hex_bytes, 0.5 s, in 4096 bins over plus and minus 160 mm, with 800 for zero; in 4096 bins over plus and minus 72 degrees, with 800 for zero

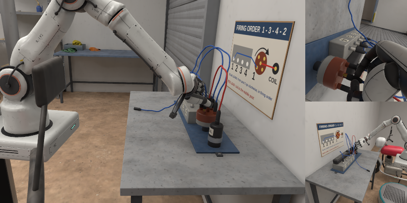R 245 326 939, 82 47 32, -37 2 93, 1, tips 26 50 154, 26 81 156, 9 65 89, -15 62 79, -31 60 72. Base. Camera 474, 1 33 94, 100 -4 0

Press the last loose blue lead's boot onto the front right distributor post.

8737F9843800800800FFF80A8337E48107D97E78007F37FE7F97F881E7F57F4807800800800
